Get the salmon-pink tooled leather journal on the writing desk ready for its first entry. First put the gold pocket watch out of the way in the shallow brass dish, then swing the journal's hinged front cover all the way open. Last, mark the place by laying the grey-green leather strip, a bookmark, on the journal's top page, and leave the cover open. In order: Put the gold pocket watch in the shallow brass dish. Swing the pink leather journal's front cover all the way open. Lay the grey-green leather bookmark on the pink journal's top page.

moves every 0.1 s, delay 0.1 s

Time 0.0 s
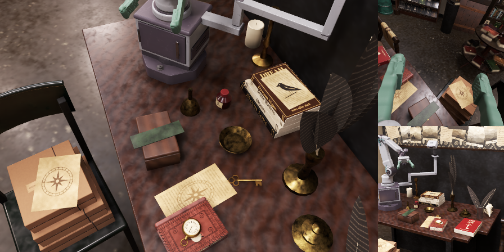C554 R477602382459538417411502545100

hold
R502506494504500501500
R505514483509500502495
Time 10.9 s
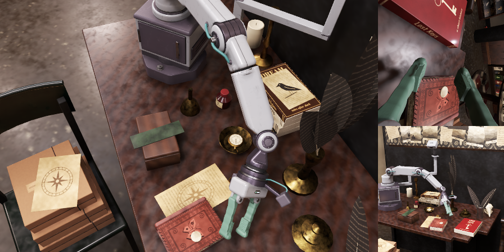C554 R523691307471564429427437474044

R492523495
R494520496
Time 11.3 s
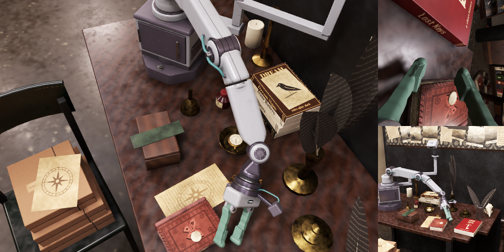C554 R520700306470564429427437474044

R494507504
R494502505
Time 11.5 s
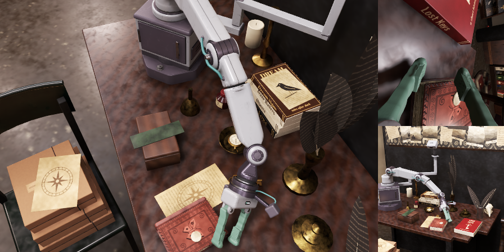C554 R519703307470564429427437473044

R496496503
R498492502
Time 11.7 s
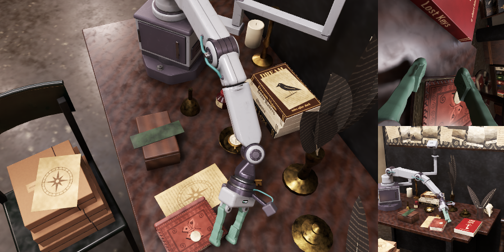C554 R518703307471564429427437474044

R498489502
R498487502
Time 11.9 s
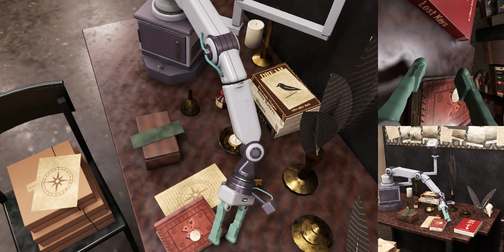C554 R517701308471564429427437474044

R497485503
R496484504
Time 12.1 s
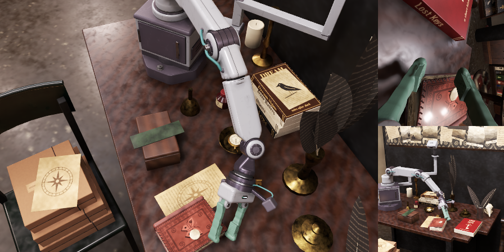C554 R517698308471564429427437474044

R494483506
R493482508
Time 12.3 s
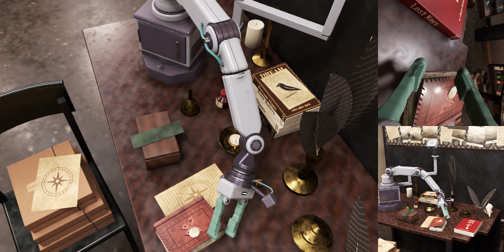C554 R516694309471564429427437473044

R493481510
R493481511
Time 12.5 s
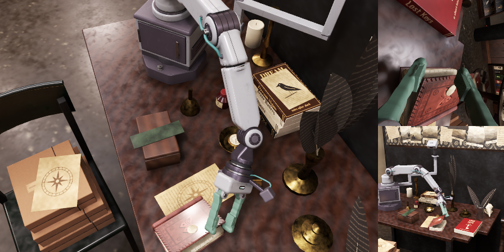C554 R515690311471564429427437473044

R492482511500503497500
R491484511500505494500
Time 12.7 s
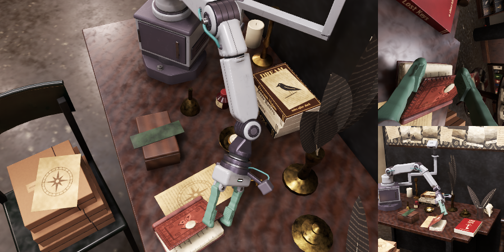C554 R513686314471564429426438474044

R491485513500506493500
R490485515500505494500
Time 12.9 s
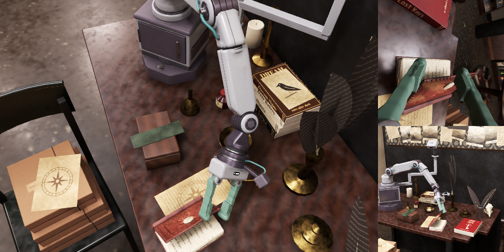C554 R511683316471566430422442477044

R489486516
R489488518
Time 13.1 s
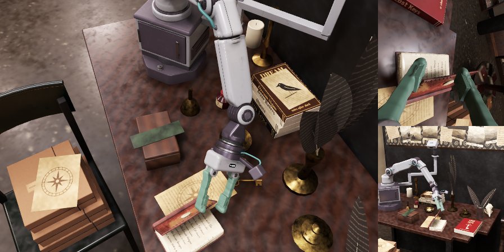C554 R509679319472567431419445480044

R489490519
R489493518
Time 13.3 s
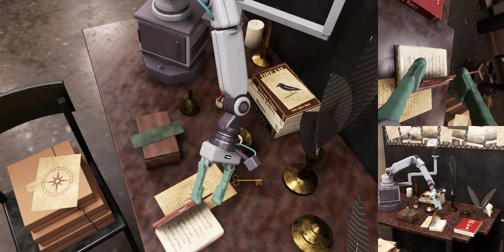C554 R507677323472567431419445480044

R493496511
hold
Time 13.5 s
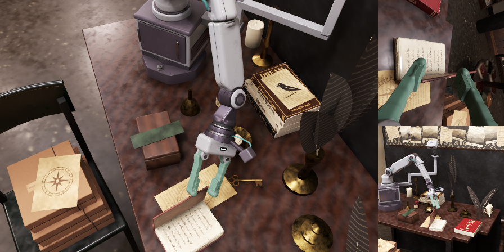C554 R504676327472567431419445480044

hold
hold
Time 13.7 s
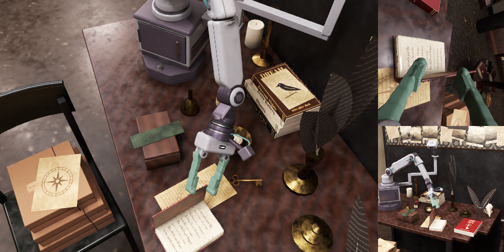C554 R504675327472567431419445480044

R497502500498510492500
R494503501496520483500
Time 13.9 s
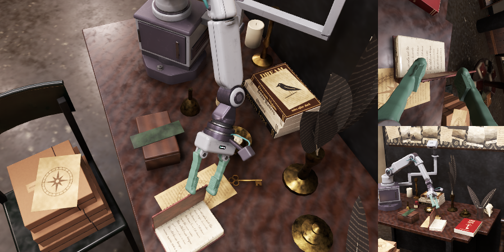C554 R504676327471567431418446481044

R493503500495524480500
R493503500495525480500
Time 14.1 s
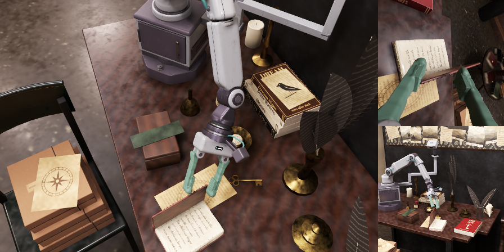C554 R503676327470569434409458498044

R493506502494526481500
R494510504493527481500
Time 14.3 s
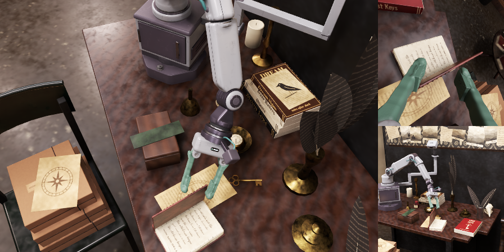C554 R501677327468571437405472517044

R495511504493527482500
R494510504494525483495
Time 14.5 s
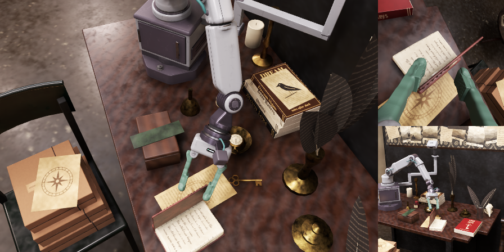C554 R500679328466572440408487537044

R492506510495516487500
R490503516496507491495
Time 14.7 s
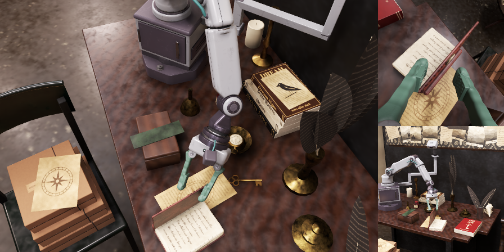C554 R499681329464574443415499552039

R490502516497503494500
R491504514498502495497
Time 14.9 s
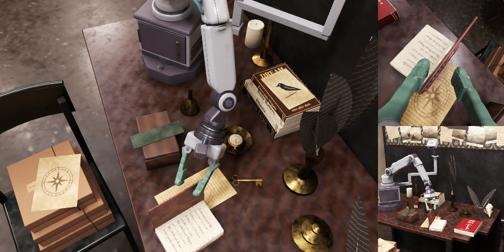C554 R496682333467574442417506555035

R492506511498502496500
R493506509497502495500
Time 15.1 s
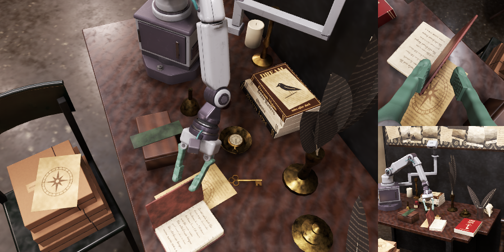C554 R495683336469574441418509556032

R495507507497502495500
R497508505498502495504
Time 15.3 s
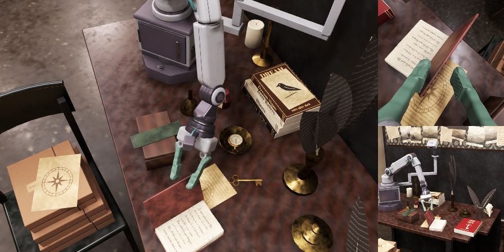C554 R493684338471574440419514557032

R499509504498502494500
R500510503498502494514
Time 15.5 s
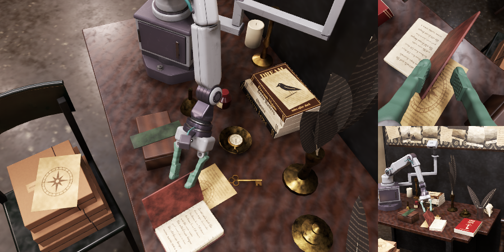C554 R493686338472574439420518558035

R501511505498501495500
R502511507498501497510
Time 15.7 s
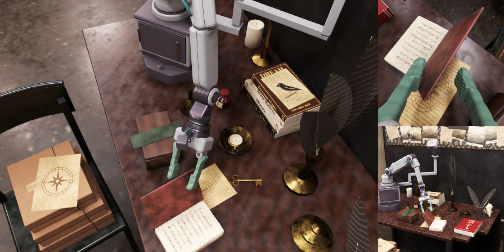C554 R493688339475574438422522558046

R503511508499501498500
R504512507500500499509
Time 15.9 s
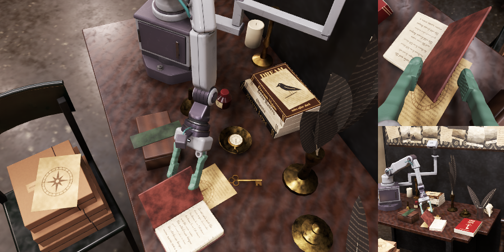C554 R493690341476574437423525558055

R504513507
R504513506500500500507
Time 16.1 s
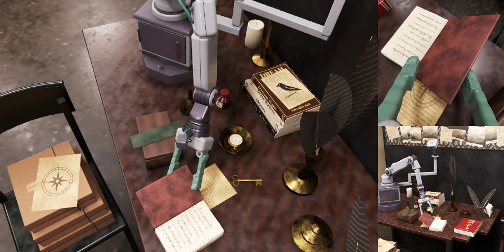C554 R494693342477574437423525558064

R505513504
R505511503
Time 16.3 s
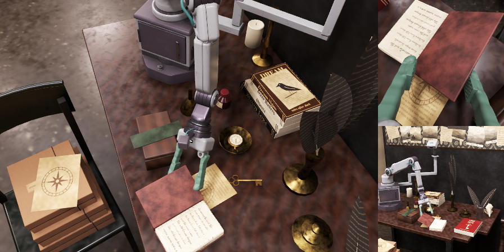C554 R495696344476574437423525559070

R502508507
R500503510
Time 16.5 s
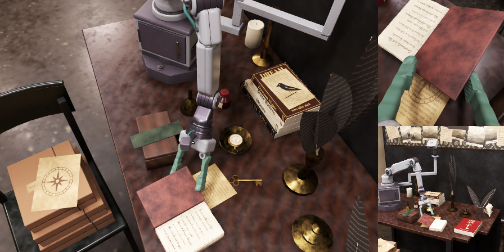C554 R496698344476574437423525558070

R500499513
R502496514
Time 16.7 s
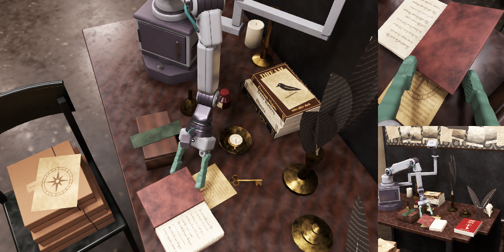C554 R496699347477574437423525559070

R502497509
hold
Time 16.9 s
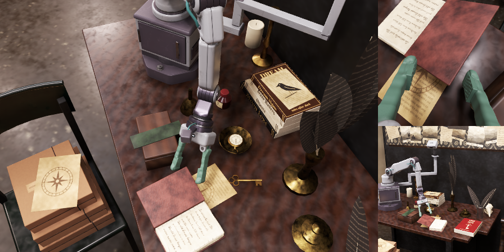C554 R497698350477574437423525558070

hold
hold
R505490504500500500497
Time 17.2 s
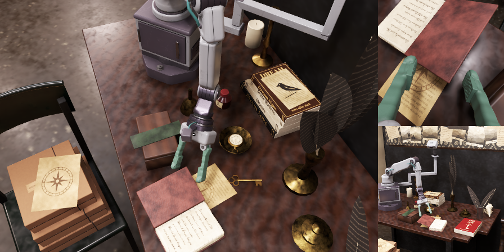C554 R497698350477574437423525558070

R510480509500500500493
R514472514501501500500
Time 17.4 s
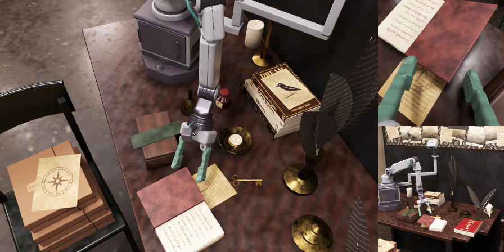C554 R497696351477574437423525558067

R513470518502503500500
R506475526505508500500
